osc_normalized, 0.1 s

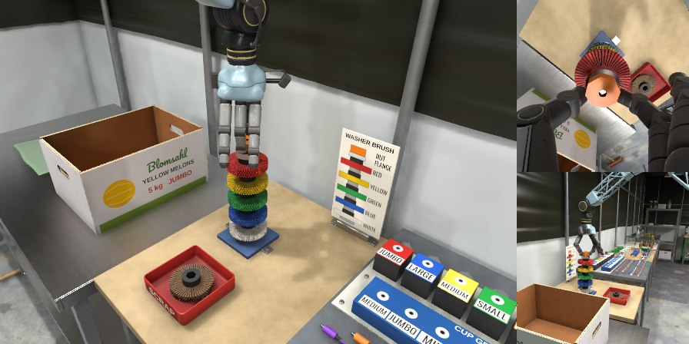R 797 265 295, 0 -1 -100, -56 -83 1, 37, tips 0 -32 175, 30 98 175, 0 28 177, -30 98 175. Camera 440 -409 664, 44 74 -51, 86 -51 0

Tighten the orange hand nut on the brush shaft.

[0.001, -0.002, 0.000, 0.000, 0.000, 0.000, 0.71, 0.000, 0.000, 0.000, 0.000, 0.000, 0.000, 0.000, 0.000, 0.000, 0.000, 0.000, 0.000]
